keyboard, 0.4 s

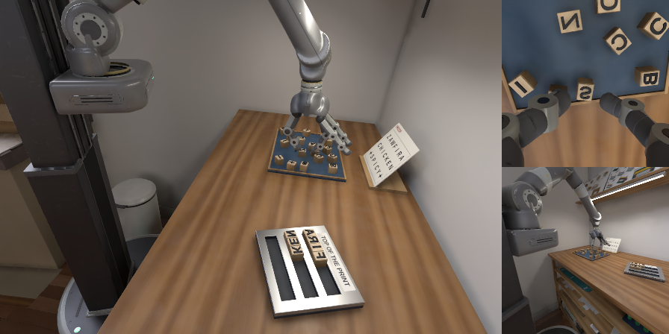R 196 394 777, 8 100 -2, 94 -8 -32, 30, tips 0 -28 176, 30 124 157, 0 25 179, -30 123 158. Base. Camera 484, 3 53 85, 100 -5 0

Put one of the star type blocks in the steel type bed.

> d24 w109 e8 j1
